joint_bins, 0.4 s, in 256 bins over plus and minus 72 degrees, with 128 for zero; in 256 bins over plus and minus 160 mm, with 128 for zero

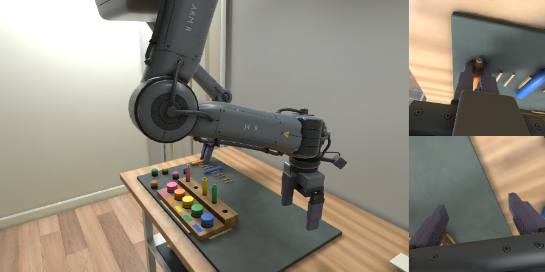R joints -28 3 13 108 -38 -76 -137, 245 -294 125, 2 0 -100, -26 -97 0, 94. L joints 41 27 -86 45 -64 -11 105, 337 298 30, -34 0 -94, 1 -100 0, 15. Torso joints 758. Base. Camera -260 -663 527, 50 80 -32, 85 -53 -1

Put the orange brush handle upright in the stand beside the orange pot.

128 128 128 128 128 128 128 254 129 135 131 142 123 124 134 0 128 128 128 128
